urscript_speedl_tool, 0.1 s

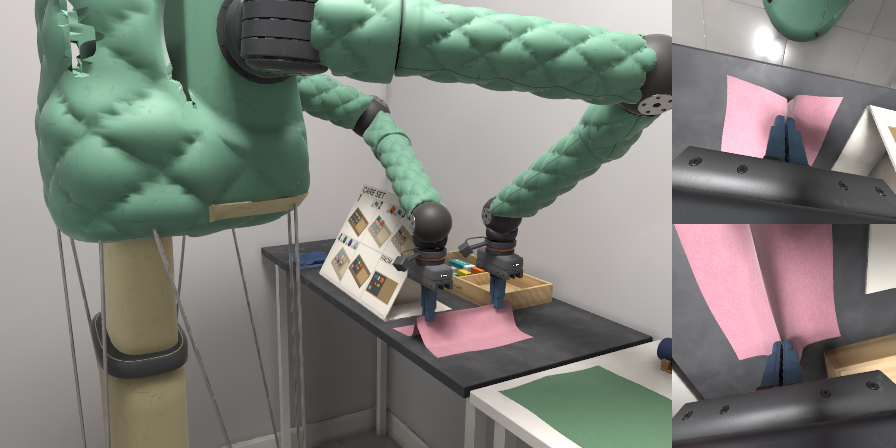R 369 479 1322, 0 100 1, -40 -1 92, 2. L 199 480 1248, 0 100 1, -40 -1 92, 2. Base. Camera 537, 0 21 98, 100 1 0

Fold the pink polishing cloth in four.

speedl(in_tool([-0.002, 0.131, -0.125, -0.04, 0.05, 0.00]), a=5) # right
rq_move(254) # right
speedl(in_tool([-0.002, 0.132, -0.124, -0.12, 0.04, 0.00]), a=5) # left
rq_move(251) # left
set_base([0.000, 0.000, 0.00])
